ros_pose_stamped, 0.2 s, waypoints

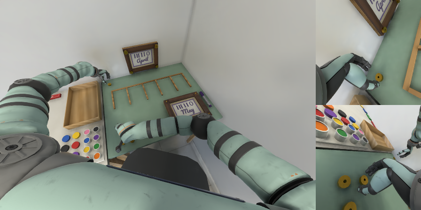R 245 259 20, 0 0 -100, 47 88 0, 40, tips 13 13 105, 18 65 105, 4 66 105. L 585 516 60, 0 0 -100, -100 -6 0, 42, tips 13 -12 104, 18 -67 106, 3 -67 105. Base. Head 12 53. Camera 100 19 615, 52 12 -84, 21 -98 -1
right_pose: {position: {x: 0.2447, y: 0.2592, z: 0.0198}, orientation: {x: -0.245, y: -0.970, z: -0.001, w: 0.000}}
right_gripper: {position: 0.0404}
right_thumb: {thumb_x: 0.0127, thumb_y: 0.0125, thumb_z: 0.1047}
right_index: {index_x: 0.0178, index_y: 0.0653, index_z: 0.1055}
right_middle: {middle_x: 0.0038, middle_y: 0.0658, middle_z: 0.1053}
left_pose: {position: {x: 0.5852, y: 0.5165, z: 0.0597}, orientation: {x: -0.729, y: 0.685, z: -0.001, w: 0.001}}
left_gripper: {position: 0.0420}
left_thumb: {thumb_x: 0.0130, thumb_y: -0.0121, thumb_z: 0.1044}
left_index: {index_x: 0.0182, index_y: -0.0668, index_z: 0.1057}
left_middle: {middle_x: 0.0033, middle_y: -0.0665, middle_z: 0.1051}
base: {forward: 0.0000, left: 0.0000, turn_left: 0.000}
head: {pan: 0.211, tilt: 0.932}

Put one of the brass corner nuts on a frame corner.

right_pose: {position: {x: 0.2441, y: 0.2593, z: 0.0147}, orientation: {x: -0.251, y: -0.968, z: 0.001, w: -0.001}}
right_gripper: {position: 0.0360}
right_thumb: {thumb_x: 0.0127, thumb_y: 0.0165, thumb_z: 0.1047}
right_index: {index_x: 0.0178, index_y: 0.0624, index_z: 0.1055}
right_middle: {middle_x: 0.0038, middle_y: 0.0628, middle_z: 0.1053}
left_pose: {position: {x: 0.5856, y: 0.5164, z: 0.0592}, orientation: {x: -0.729, y: 0.685, z: -0.001, w: 0.001}}
left_gripper: {position: 0.0426}
left_thumb: {thumb_x: 0.0131, thumb_y: -0.0117, thumb_z: 0.1044}
left_index: {index_x: 0.0181, index_y: -0.0676, index_z: 0.1057}
left_middle: {middle_x: 0.0033, middle_y: -0.0661, middle_z: 0.1051}
